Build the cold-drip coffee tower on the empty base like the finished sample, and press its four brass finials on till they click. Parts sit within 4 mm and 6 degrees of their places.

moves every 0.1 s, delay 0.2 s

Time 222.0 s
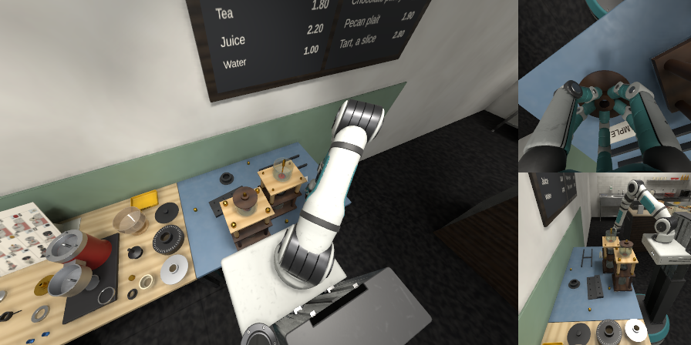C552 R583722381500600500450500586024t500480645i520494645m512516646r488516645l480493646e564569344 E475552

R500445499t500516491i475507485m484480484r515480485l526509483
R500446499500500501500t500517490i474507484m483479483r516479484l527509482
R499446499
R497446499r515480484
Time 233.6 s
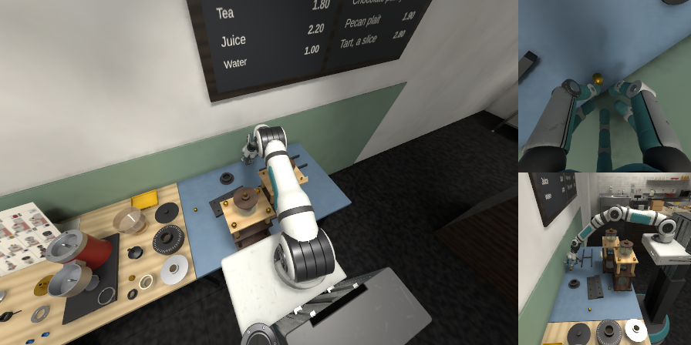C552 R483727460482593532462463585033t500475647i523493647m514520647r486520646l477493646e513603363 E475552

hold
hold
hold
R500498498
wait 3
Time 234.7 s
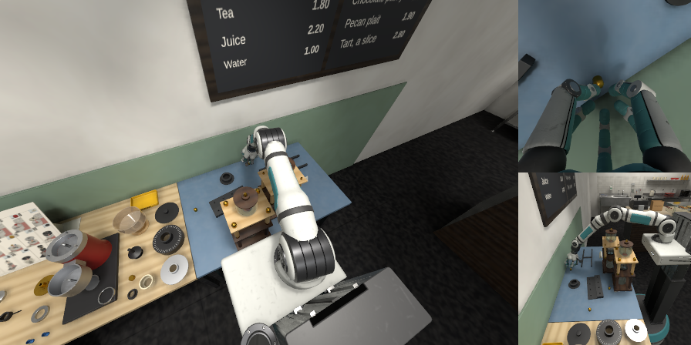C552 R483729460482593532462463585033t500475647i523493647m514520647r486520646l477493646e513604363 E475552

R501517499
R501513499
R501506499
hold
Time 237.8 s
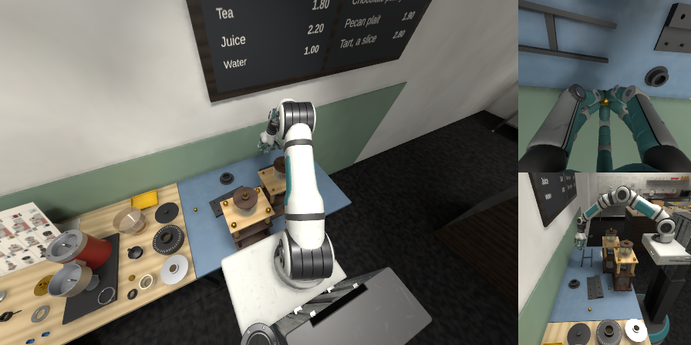C552 R511692446479598506407478529012t500486645i515496645m509512645r492511645l486495645e528576355 E475552

R525466463496470501500
R523467461496470502500
R523469460496472504500
R523470459497473504500
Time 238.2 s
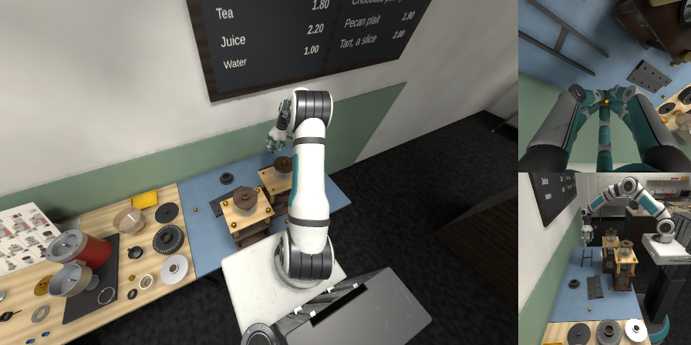C552 R524675429479597491404477481012t500486645i515496645m509512645r492511645l486495645e534564348 E475552

R523470459497474505500
R522471459497477505500
R522474459497480505500
R520480463497483504500
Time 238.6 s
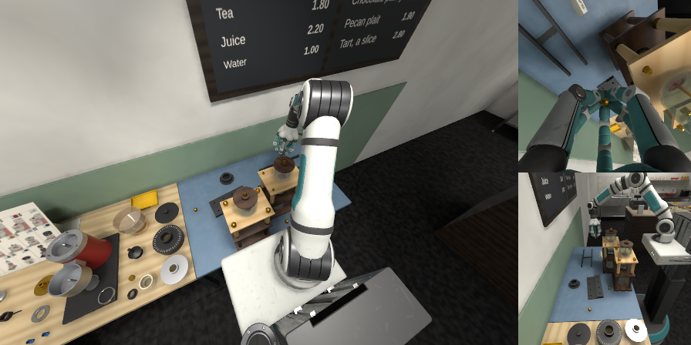C552 R533662411478595479421470447012t500486645i515496645m509512645r492511645l486495645e538553338 E475552

R516489471498488503500
R510498481499492502500
R505506489499495501500
R502508495
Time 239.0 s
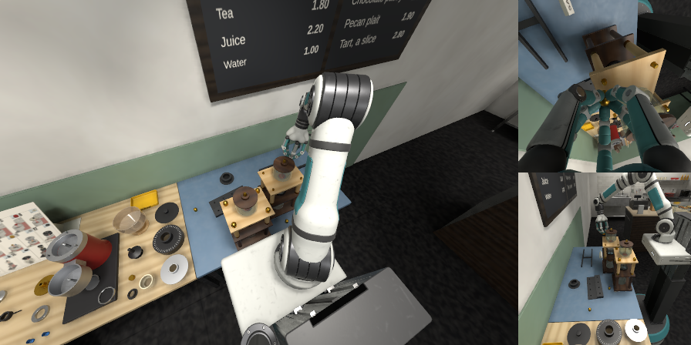C552 R541656398478593472436464432012t500486645i515496645m509512645r492511645l486495645e540546329 E475552

hold
Ri478505485r512484487l522508484
R501498499500500500500
hold
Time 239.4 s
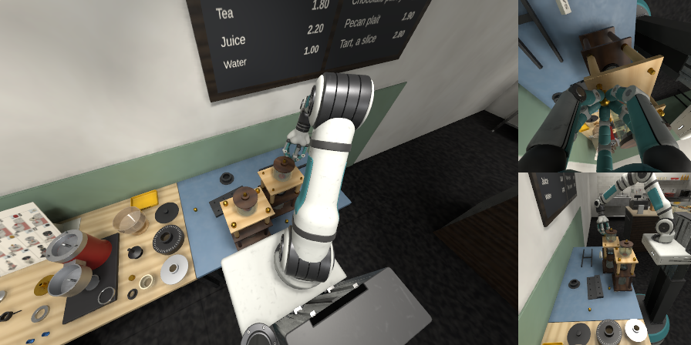C552 R542658396478593470438463431012t500486645i514496645m509512645r492511645l486495645e541547329 E475552

R500500499
R500503500
R500505501
R501505501
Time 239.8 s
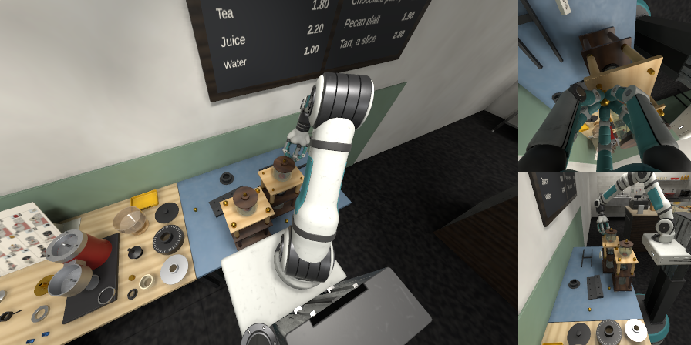C552 R542658396478593470438463431012t500486645i514495645m509512645r492511645l486496645e541547329 E475552

R500505499
R500504498
R500504498
R500505499
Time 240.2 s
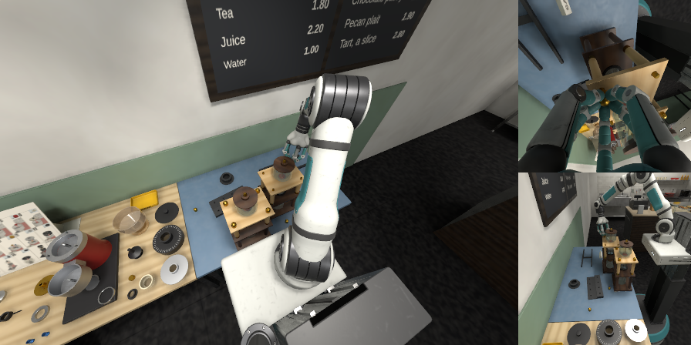C552 R542661396478593470438463431012t500486645i514495645m509512645r492511645l486496645e541548330 E475552

R500505499
R500504499
R500503499
R500499499
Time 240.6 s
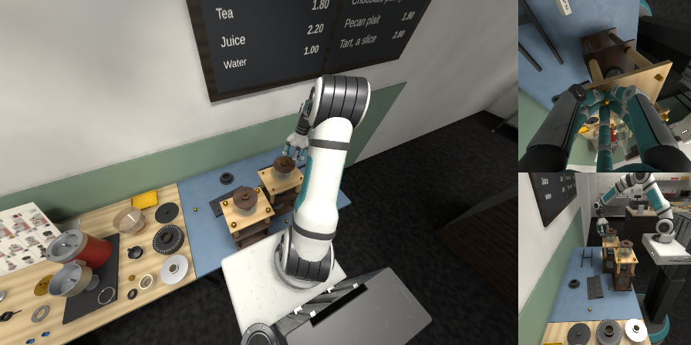C552 R542663396478593470438463431012t500486645i514496645m509512645r492511645l486496645e541549331 E475552

hold
hold
hold
hold
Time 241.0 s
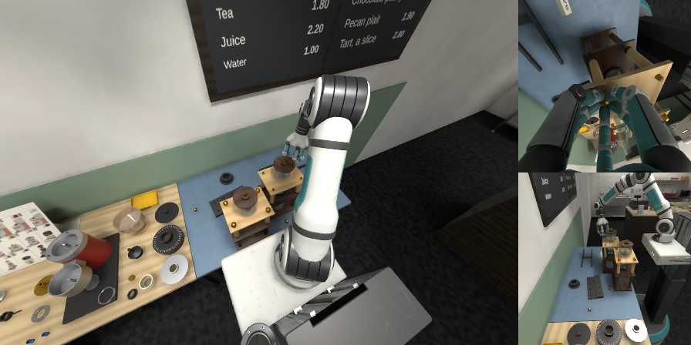C552 R542663397478593470438463431012t500486645i514495645m509512645r492511645l486496645e541549331 E475552

hold
R500504498
R500508498
R501510498
R500511498i478507485r513482486l522506485
R500511498
hold
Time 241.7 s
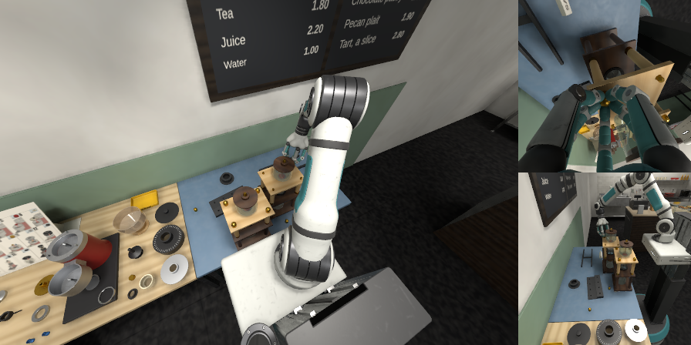C552 R542664397478593470438463431013t500486644i514496645m509512645r492512645l486496645e541549332 E475552

R500505498
R500500498
R500499498
hold
hold
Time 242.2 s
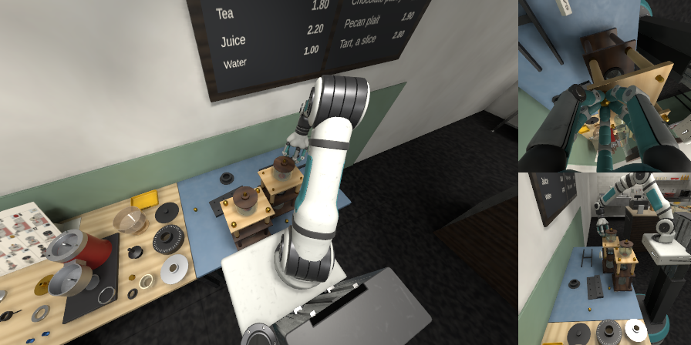C552 R542663397478593470438463431013t500486644i514496645m509512645r492512645l487496645e541549332 E475552

Rt500507496i488503493m493490493r507491493l512504493
Rt500501500i499500500m500500501r501500500l501500500
Rt500499500i501500500m500501500r500501500l499500500
Rm500501500r500501500
Rt500499499i500500499m500500499r500500499l500500499
Ri501500499m501501499r500501499l500500499
Rt500495500i505498500m503504500r497504500l495498500
Rt500492501i507497500m505506500r495506501l492497500
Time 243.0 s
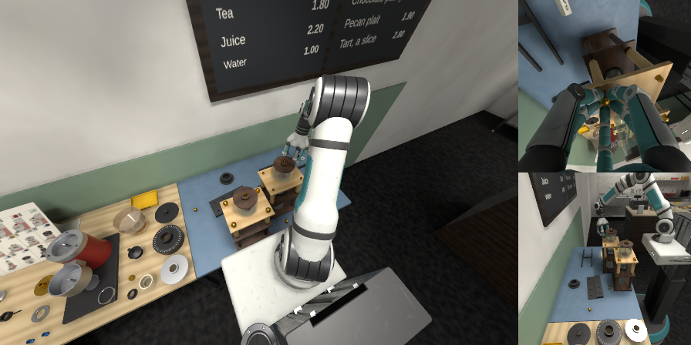C552 R542663396478593470438463431017t500484645i516495646m510514645r491514645l484495646e541549331 E475552

Ri506498501m504505501l492497501
R500499499t500496501r497503501l495498501
R500495499t500498501m501501501l498499501
R500487499
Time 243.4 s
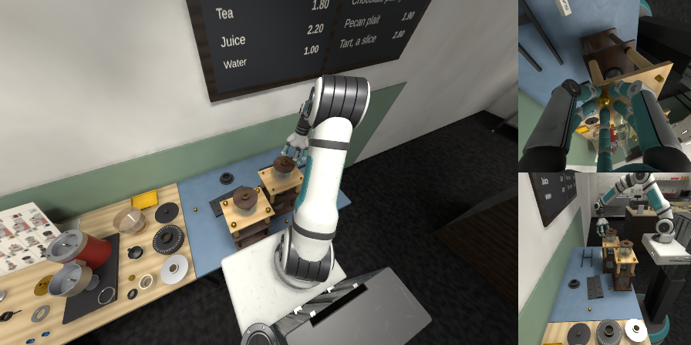C552 R542663396478593470438463431030t500477645i522493646m514519646r486519646l477493646e541549331 E475552

R500479500r500501501
R499474501500499500500
R497479505500498500500
R495489510500497500500
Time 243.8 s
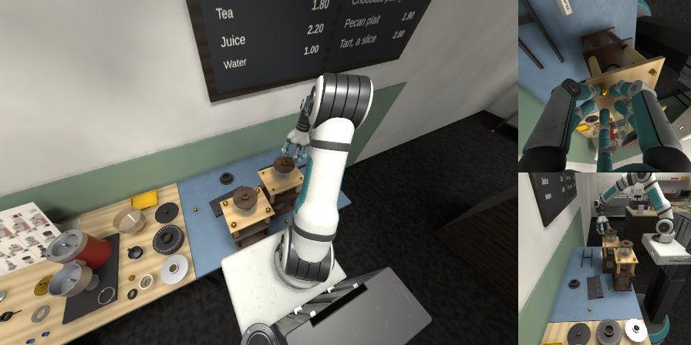C552 R542657397478593470438463431033t500476646i523493646m514520646r486520646l476492647e541547329 E475552

R490499514500496501500i500499501
R484503517500496501500
R476502516500495500500
R467497513500493500500
